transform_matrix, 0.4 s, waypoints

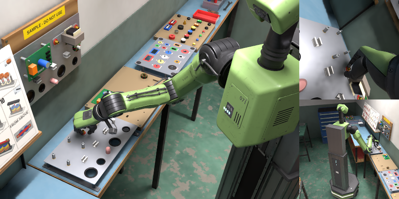R 427 -405 39, -14 -35 -93, 92 -38 0, 6, tips 16 32 124, 15 62 125, 7 43 75, -10 40 66. Base. Camera 717 537 1011, -39 -67 -63, -89 45 8
matrix: 0.357 0.923 -0.141 0.427 0.856 -0.384 -0.347 -0.405 -0.375 0.003 -0.927 0.039; gripper: 0.006; thumb: 0.016 0.032 0.124; index: 0.015 0.062 0.125; middle: 0.007 0.043 0.075; ring: -0.010 0.040 0.066
base: 0.000 0.000 0.000

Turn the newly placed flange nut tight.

matrix: 0.422 0.891 -0.169 0.441 0.826 -0.455 -0.334 -0.428 -0.374 0.002 -0.927 0.038; thumb: 0.015 0.032 0.124
